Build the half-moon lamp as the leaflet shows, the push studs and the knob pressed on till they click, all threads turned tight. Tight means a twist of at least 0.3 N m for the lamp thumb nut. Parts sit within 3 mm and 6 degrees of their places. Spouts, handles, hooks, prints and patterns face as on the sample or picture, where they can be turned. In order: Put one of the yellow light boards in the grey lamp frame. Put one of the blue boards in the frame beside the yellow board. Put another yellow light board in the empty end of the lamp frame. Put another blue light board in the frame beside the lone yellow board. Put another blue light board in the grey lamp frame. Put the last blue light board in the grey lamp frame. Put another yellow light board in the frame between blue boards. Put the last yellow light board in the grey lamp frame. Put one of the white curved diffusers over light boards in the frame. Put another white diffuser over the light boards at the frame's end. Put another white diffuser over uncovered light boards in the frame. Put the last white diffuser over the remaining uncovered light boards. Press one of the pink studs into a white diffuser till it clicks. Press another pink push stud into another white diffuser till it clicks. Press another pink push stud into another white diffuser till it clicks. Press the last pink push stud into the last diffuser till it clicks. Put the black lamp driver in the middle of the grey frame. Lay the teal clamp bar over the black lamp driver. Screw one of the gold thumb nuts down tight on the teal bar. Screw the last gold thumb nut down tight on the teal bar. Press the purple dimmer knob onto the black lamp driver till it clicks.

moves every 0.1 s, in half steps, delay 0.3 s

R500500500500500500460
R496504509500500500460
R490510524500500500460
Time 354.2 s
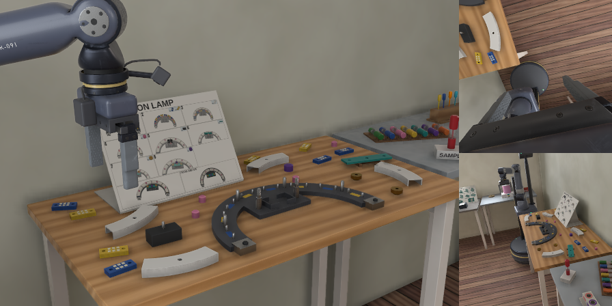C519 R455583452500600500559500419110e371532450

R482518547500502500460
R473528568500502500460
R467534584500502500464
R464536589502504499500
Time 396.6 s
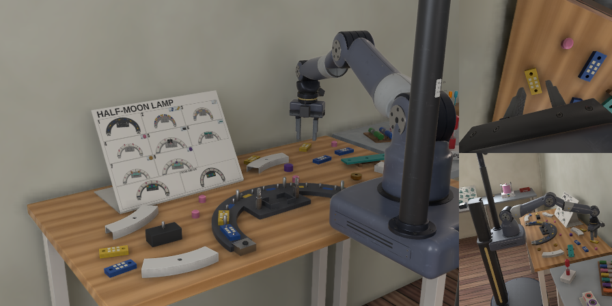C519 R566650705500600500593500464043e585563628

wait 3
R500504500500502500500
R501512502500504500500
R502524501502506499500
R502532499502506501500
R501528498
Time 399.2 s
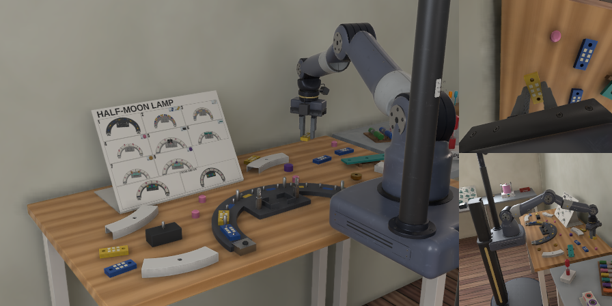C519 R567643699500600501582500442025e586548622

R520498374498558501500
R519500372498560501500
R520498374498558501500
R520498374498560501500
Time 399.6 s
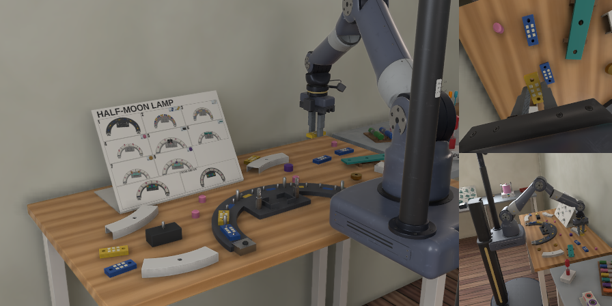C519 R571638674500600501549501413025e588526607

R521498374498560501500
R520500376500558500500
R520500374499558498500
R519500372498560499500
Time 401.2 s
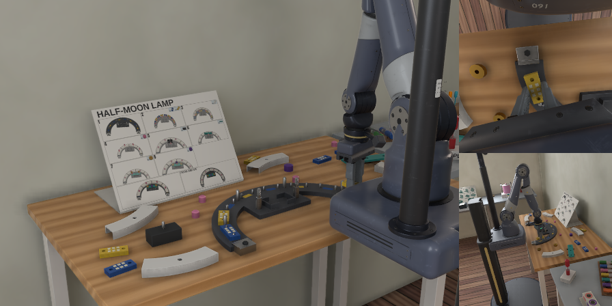C519 R583649597501600500428500430025e589507583

R501500504
hold
hold
hold
R502500499
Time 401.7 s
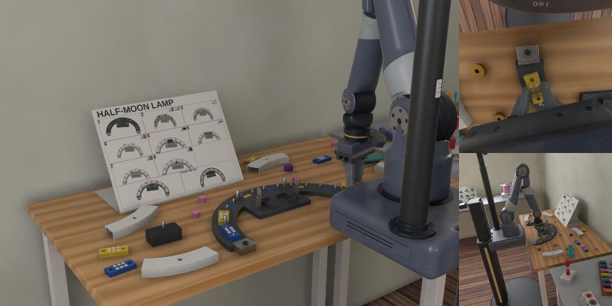C519 R583649598501600500429500430025e589508583

R506504500
R508506500500502500500
R506506500
R502508499
R500508500
R500508500
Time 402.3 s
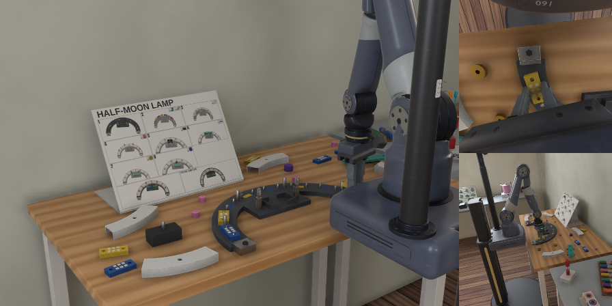C519 R584650598501600500428500431025e589508585

R502508499
R502508499
R500508500
R500510500
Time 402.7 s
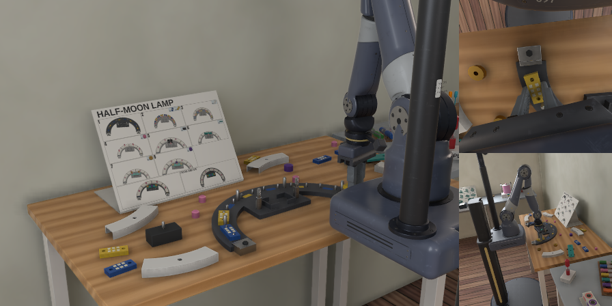C519 R584652598501600500428500431025e588510587

R500508500
R502506499
R501504498
hold
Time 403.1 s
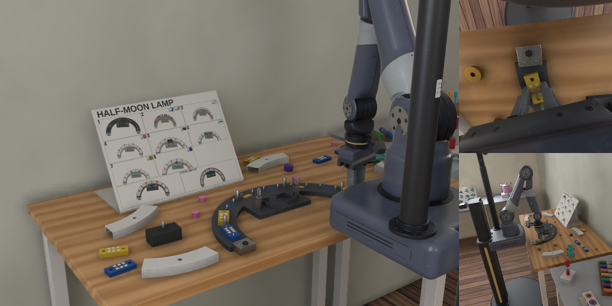C519 R584654598501600500428500431025e587512590

hold
hold
hold
R500500500500500500510
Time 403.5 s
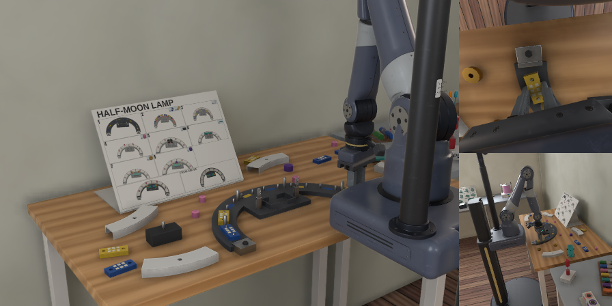C519 R584655598501600500428500431025e587512590

hold
hold
R502500499
hold
hold
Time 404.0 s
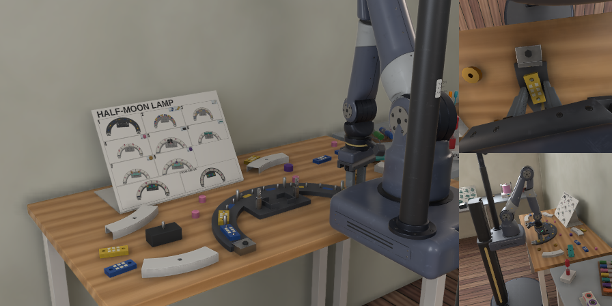C519 R584655598501600500428500431035e587512591

R500484500501498502500
R501466504501494502509
R503452520500486500500
R507446542500476500500
R510458566500468500500
R513472584500464500500
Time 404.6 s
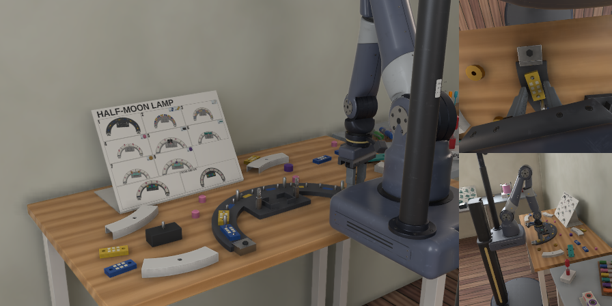C519 R584650599500600500430500428039e591507583

R512486590499464498500
R512494590499466498500
R512498590500466500500
R512500590500464500500
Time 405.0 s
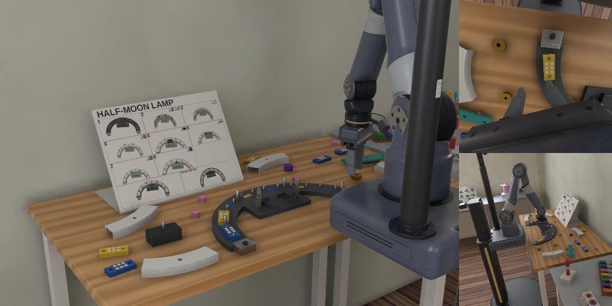C519 R586642614500600500450500413044e595506583

R513500592500464500500
R512500590500464500500
R514500589502466499500
R514500589502466499500
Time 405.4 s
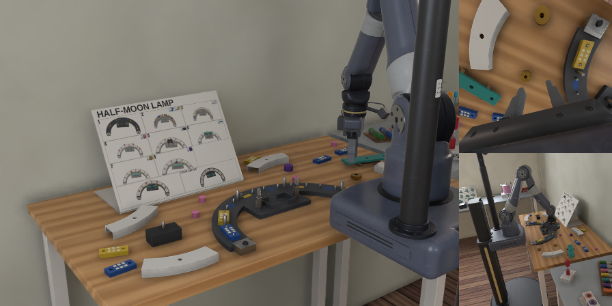C519 R589641634500600499475499403044e597512592

R512500590500464500500
R512500588500464500500
R512500588500466500500
R512502590501466502500
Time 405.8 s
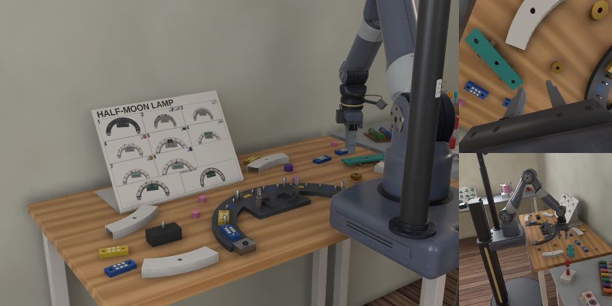C519 R591641654501600499502499400044e598519602

R512506590502464501500
R514510588502464499500
R511520580502468499500
R508528566500472500500
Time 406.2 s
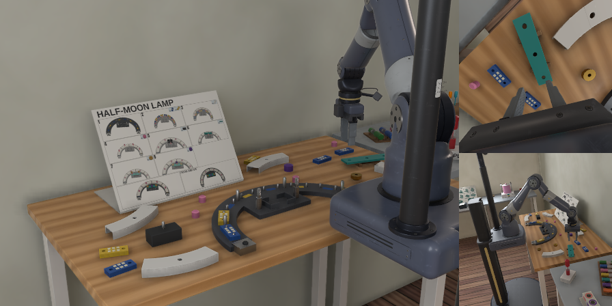C519 R594642674500600499528499404044e600530612

R506532544500478500500
R504530522502484499500
R502516506
hold
